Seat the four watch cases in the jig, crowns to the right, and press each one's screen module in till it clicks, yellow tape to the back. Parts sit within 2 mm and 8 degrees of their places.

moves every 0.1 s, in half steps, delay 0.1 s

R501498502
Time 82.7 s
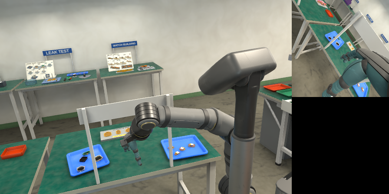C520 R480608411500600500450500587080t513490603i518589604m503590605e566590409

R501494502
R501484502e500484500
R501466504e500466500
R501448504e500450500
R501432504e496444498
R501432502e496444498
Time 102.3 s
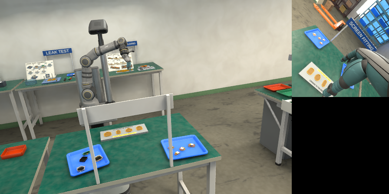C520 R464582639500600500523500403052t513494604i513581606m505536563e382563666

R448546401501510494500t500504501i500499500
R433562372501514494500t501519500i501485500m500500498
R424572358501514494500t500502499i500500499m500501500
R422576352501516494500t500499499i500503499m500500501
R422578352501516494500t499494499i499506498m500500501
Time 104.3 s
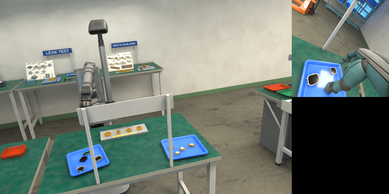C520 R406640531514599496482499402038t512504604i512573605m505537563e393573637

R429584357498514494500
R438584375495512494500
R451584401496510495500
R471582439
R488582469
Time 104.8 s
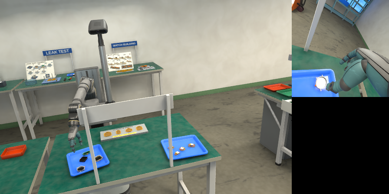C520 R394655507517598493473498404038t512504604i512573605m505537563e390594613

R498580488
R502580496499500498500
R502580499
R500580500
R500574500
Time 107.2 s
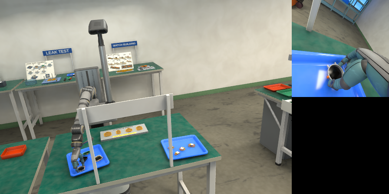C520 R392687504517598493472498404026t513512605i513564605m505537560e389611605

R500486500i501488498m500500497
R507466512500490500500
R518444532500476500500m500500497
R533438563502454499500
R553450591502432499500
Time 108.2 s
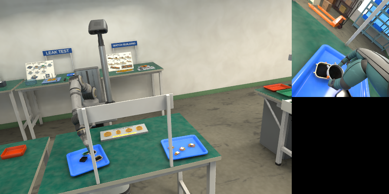C520 R408677529518598505536498407025t512512605i512563605m505537554e372590613

R583496628500400497500
R581498630502400499500
R581500630502400499500
R581500630502400499500
R581500630502400499500
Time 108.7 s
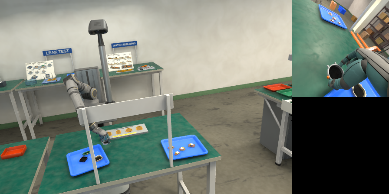C520 R422676552512598514583498444026t512512605i512563605m505538552e363589616

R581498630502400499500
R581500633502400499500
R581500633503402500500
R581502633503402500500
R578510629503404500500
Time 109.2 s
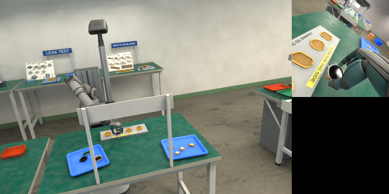C520 R440676581499598519599498516026t512512605i512563605m505538552e367591613

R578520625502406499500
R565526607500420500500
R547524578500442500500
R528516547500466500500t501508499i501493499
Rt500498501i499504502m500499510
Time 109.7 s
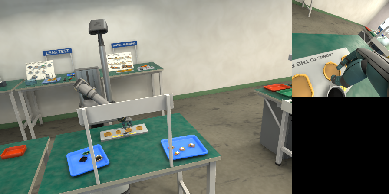C520 R453680602489598516575498566009t513523603i514552603m505538552e381597609

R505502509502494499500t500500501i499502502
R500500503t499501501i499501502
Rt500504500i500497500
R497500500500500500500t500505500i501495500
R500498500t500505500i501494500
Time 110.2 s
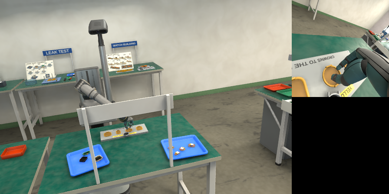C520 R454681604489598516572497569005t513526604i513552605m505537562e383598609

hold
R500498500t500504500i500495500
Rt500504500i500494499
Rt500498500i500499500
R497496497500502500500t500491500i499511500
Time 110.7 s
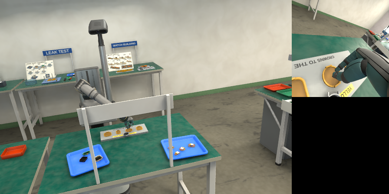C520 R455681604488598516572497569000t513532604i514544605m505537562e383598609

R497492493500504500500t500485500i499518500
R494488487500510500500t500482500i499521500
R493486482500516500500t500481500i500520500
R491486476500522500500t500486500i500515500
R490488472500526500500t500491500
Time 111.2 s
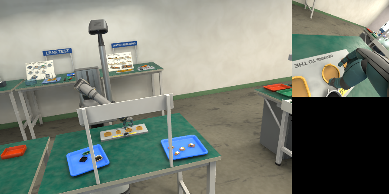C520 R454679602489598516575498566025t513514605i513565606m505537562e382597609

R489492468500528500500
R490494465500530500500
R488496463500532500500
R488498463500532500500
R488500466500530500500
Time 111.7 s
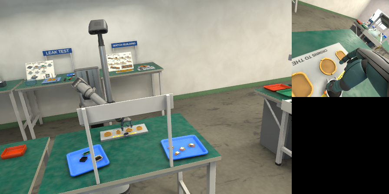C520 R452678596493598518587498549038t513505605i513574606m505537562e378595610

R489502468500528500500
R490504472500524500500
R491506476500522500500
R495508484
R497510490500510500500
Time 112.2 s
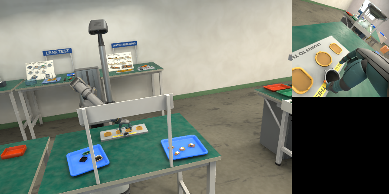C520 R450679590496598519595498532038t513505605i513574606m505537562e375594611

R499512496
R499514498
R500512500
hold
hold
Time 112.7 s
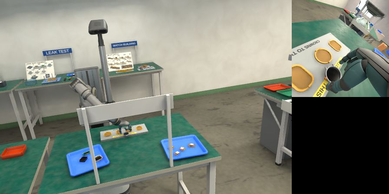C520 R450681589496598519596498529038t513505605i513574606m505537562e375595610

R497500500
hold
hold
R498510501t500505500i500496500
R500518503499498498500
R500520503i500496500
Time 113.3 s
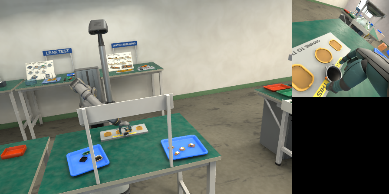C520 R450681589496598519596498529037t513505605i513573606m505537562e375596610

Rt500504500i500496500
Rt500504500i500496500
Ri500496500
Rt500504500i500495500
Rt500504500i500495500
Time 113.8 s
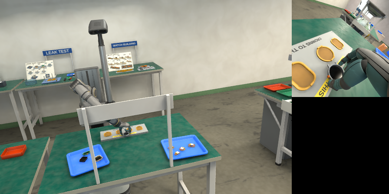C520 R450684589497598519595497530027t513512605i513567606m505537562e375597609

Rt500501500i500499500
Rt500505499i500496499m500500499
R499496498t500509499i500491499m500500497
R499488498t500511498i501489498
R499474506500494500500m500500497
R504456517500484500500t501512498i502488498m500500497
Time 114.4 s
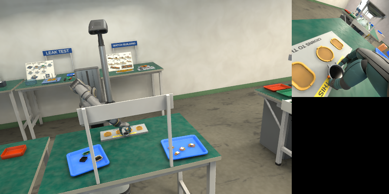C520 R450684589497598519595497530025t513513604i512565605m505537560e375597609

R510454538500466500500
R516466559500448500500m500500497
R520490569500438500500
R518510567500438500500
R514520553500452500500m500500498
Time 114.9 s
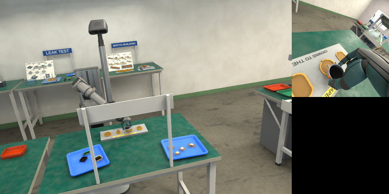C520 R453677598492598517583498555025t513513604i513564605m505537556e378595610

R509520534501470502500
R504514517501484502500
Ri500489498m500501498
R498502501500498500500
hold
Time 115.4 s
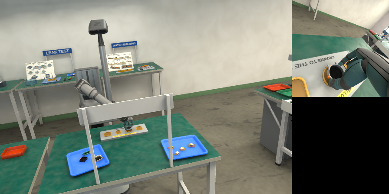C520 R454680604488598515572498570025t513513604i513564605m505538553e383598609

hold
hold
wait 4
R497502500500500497500
R496508501
R496514501
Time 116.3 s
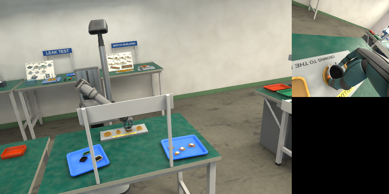C520 R454681604489598515572497570025t513513604i512564605m505538553e383598609

R497516503499500498500
R498516501
R500512500
hold
R499502498
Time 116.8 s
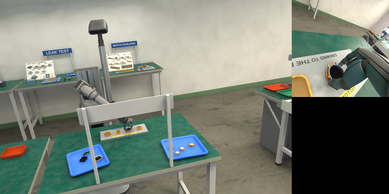C520 R454684604490598515572497570025t513513604i512564605m505538553e382599608

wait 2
Rt500506499i501494499
Rt500499500i500499500
Ri500501500
R499498498t500498500i500501500
Rt500498500i500502500
R499494498t500497500i500502500
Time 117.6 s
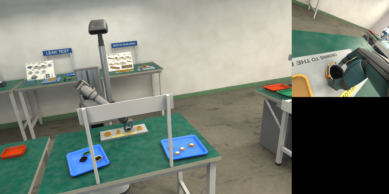C520 R454684604490598515572497570028t513512604i512567605m505538553e383599608

R497486500t500490500i500509500m500499503
R496476495500504500500t499492500i500508500m500498506
R486462476501514502500t500495500m500498506
R474452449504530502500m500500506
R454460411505550503500
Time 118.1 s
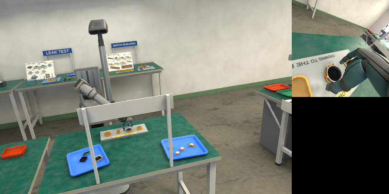C520 R453680602490598515574497567039t513504604i512575605m505536558e382598609

R439474382508568504500m500501503
R427488361509580505500
R422496355511586504500m500500501
R419498352510588502500
R419500352511588501500
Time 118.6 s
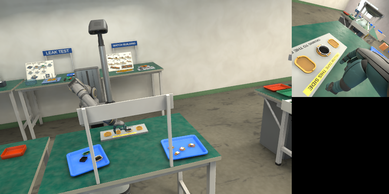C520 R441676579497597525597497524040t513504604i512575605m505537562e372596610

R419500352510586500500
R419502352510586500500
R419510352509588498500
R421520353510588497500
R421534358509584495500
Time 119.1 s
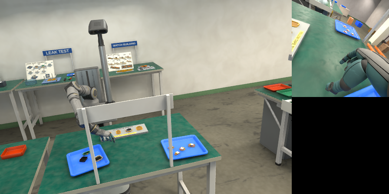C520 R426676549514595529593498464039t513504604i512575605m505537562e365601608

R427544368508578494500
R444540399505560496500
R463530432503542497500
R482516465
R493508485500510500500
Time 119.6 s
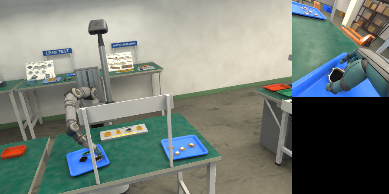C520 R414683528529593525569498427039t513504604i512575605m505537562e364611604

hold
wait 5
R501500502
hold
hold
hold
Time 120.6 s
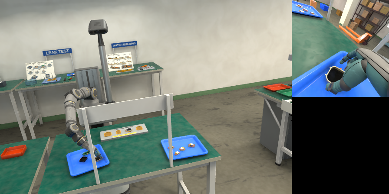C520 R414684527529593524567498426039t513504604i512575605m505537562e365612604

hold
R501510502t499506500i500495500
R503518503
R503520503i501495500
Rt500504500i500495500
Rt500504500i500495500
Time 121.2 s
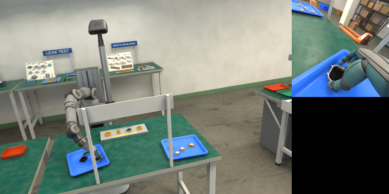C520 R414686527529593524567498426032t512509604i513570605m505537562e365613604

Rt500504500i500495500
Ri500495500
Ri501497500
Rt501507500i501493500m500500498
Rt501511499i501490499m500500497
R498494501
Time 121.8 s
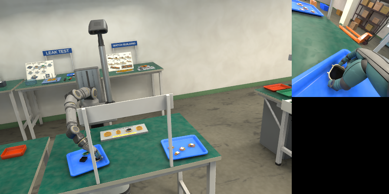C520 R414687527529593524567498426027t513511604i513566606m505537561e365613603

R498484501t501512498i501488498m500500497
R500464510499510498500m500500497
R501442527499526498500
R501436553500548500500m500500497
R500446580500568500500
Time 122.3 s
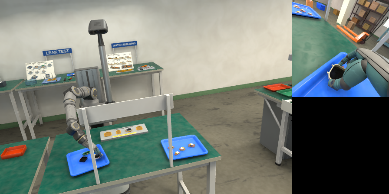C520 R414681529531593521561497421026t513512604i513565605m505537557e363608605

R499468601502584499500
R498488612503592500500m500500498
R499500617503596500500
R499504617501598502500
R500504615501598502500m500501499
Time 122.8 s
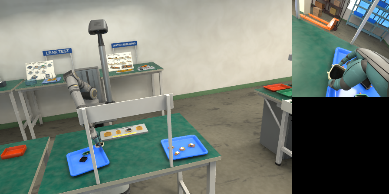C520 R415675547539592500507497400026t513512604i513565605m505537554e362583622

R500502615501598502500
R500502615501598502500
R502502614501598502500e562480529
R503504616503598500500
R505508614504598502500
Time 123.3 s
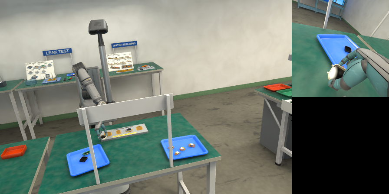C520 R415675569531592476443497418027t513512604i513565605m505538553e376572633

R508514612504596502500
R508524609504592502500
R510528592501580502500
R508528568501558502500
R507520541501536502500
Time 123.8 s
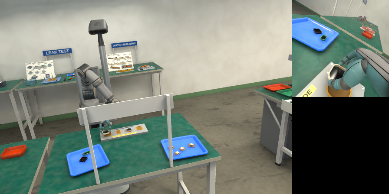C520 R416678588512592464407498463027t513512604i513565605m505538553e385575630

hold
R501506507
hold
hold
hold
hold
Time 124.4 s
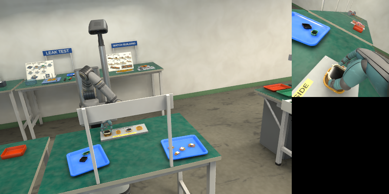C520 R416681593506593463403497478027t513512604i513565605m505538553e389579626

hold
hold
R499500496
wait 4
R500504500503500500500
R503510500504498499500
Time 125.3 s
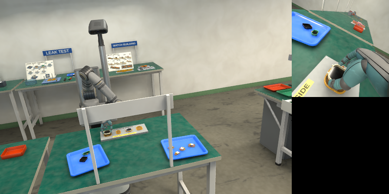C520 R416681593506593463403497478027t513512604i513565605m505538553e389579626

R503516500
R502518499503498500500
R500514500
R499512498
hold
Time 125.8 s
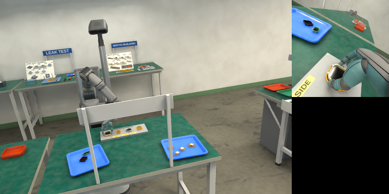C520 R417684593506593465403498477027t513512604i513565605m505538553e390581624

hold
hold
R499500498t500509500i500491499
Rt500503500i500497500
Rt500499500i500501500
R499500498t500499500i501501500
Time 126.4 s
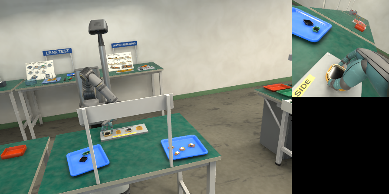C520 R417684593506593465403498477027t513512604i512566605m505538553e390581624

R499498498t500498500i500501500
R499496498t500497500i500502500
R499488498t500495500i500504500
R497478497502498499500t500495500
R490462485503486500500t500498500m500499503
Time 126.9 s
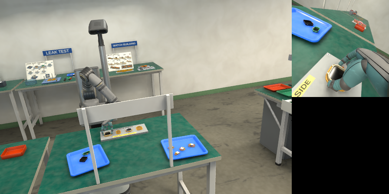C520 R417684593506593465403498477031t513509604i513569606m505538553e390581624

R483452470507470502500m500500505
R470458447509446505500m500500505
R461472429512428506500m500500505
R454488417512416508500m500499504
R451494411513410510500m500499504
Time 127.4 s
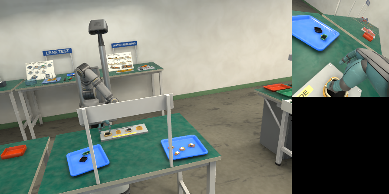C520 R414677588511595470409498459035t513507604i513571605m505537558e383573632

R451498411512408511500e448488521
R453498410510408512500
R453498410507408515500
R453498410505408516500
R453500410504406517500
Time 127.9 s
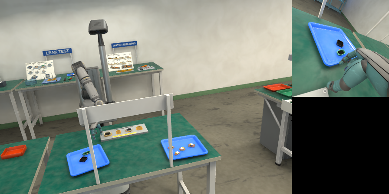C520 R405676571517598488449498414035t513507604i513572605m505536562e373571636

R453500410501406517500
R453508410498408517500
R454514411497408515500
R457528414495412517500e489550435
R460536422494418515500e485560430
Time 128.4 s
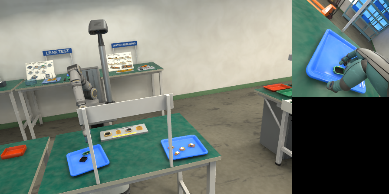C520 R395677552509600499517497402035t513507604i513572605m505536562e367575630

R470536440494436512500
R479528461495456507500
R489516480
R495506491
hold
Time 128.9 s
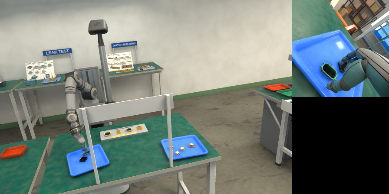C520 R389683541501600498557498418035t513507604i513572605m505536562e364584619

hold
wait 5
R501500502
hold
hold
hold
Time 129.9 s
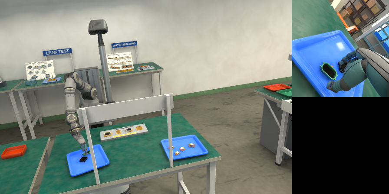C520 R389683540502600498557497418035t513507604i513572605m505536562e364585619

R500502500t500503500i500498500
R500504500500498500500t500506500i500496500
R500508500i500496500
R500510500t500505500i500495500
R500514500t500504500i500495500
R500516500t500504500i500495500
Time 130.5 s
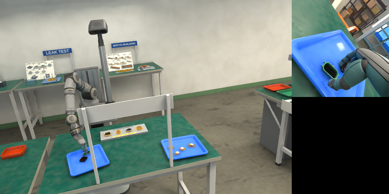C520 R389685541502600498558497418026t513513604i513567606m505536562e363585619

R500514500i500495500
Rt500504500i500495500
Ri500494500
Rt500504500i500494500
Rt500504500i500494500
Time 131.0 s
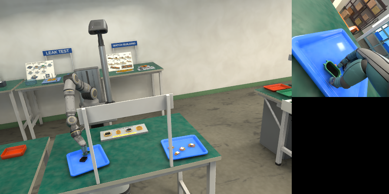C520 R389687541502600498558497418017t513517604i513559606m505536562e362587618

Rt499504500i500494500
Rt499504500i500494500
Rt500502500i500496499
R498494501t501507498i501492497m500500498
R498486501t501511497i501489496m500500497
